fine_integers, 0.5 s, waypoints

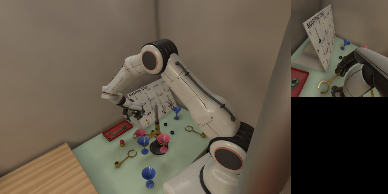R 691 60 176, 12 3 -99, -2 -100 -3, 40, tips 21 36 176, 33 96 178, 9 97 177, -14 57 94, -30 56 84. Base. Camera -106 367 790, 78 -41 -48, -51 -86 -9
69120,6004,17591,-31057,372,-1900,4001,2104,3564,17646,3331,9650,17813,929,9741,17747,-1380,5689,9413,-3015,5566,8414,0,0,0

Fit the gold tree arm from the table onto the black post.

61288,-10727,12981,-30326,6898,-1101,4012,2118,3567,17648,3330,9656,17812,931,9748,17743,-1390,5711,9325,-2995,5568,8368,9,-11,-1
